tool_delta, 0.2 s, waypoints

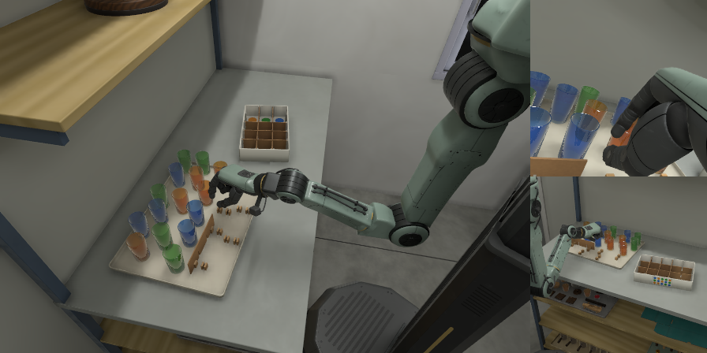R -135 712 644, -51 86 9, -66 -45 60, 4, tips 20 40 149, 21 73 150, 8 52 89, -13 48 80. Base. Camera 817, 1 69 72, 100 -1 0

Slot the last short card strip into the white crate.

R590460512496511476499t500500500i500500500m500500499r500500500 B500500500
